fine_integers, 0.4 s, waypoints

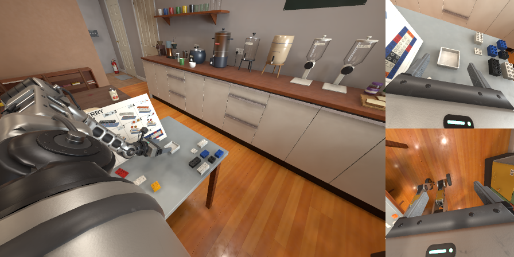R 271 -260 260, 0 0 -100, 0 -100 0, 110. L 341 533 72, 85 8 -53, 10 -100 0, 92. Base. Head 45 38. Camera 101 61 580, 56 56 -61, 71 -71 0
27142,-25980,26028,-31413,0,4,11000,34082,53312,7182,-26990,-1327,-15031,9172,0,0,0,7858,6617

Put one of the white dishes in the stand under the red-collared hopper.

27144,-25978,26027,-31413,2,5,11000,36787,53381,2466,-27084,-1364,-14968,9172,-21,0,0,7854,6618
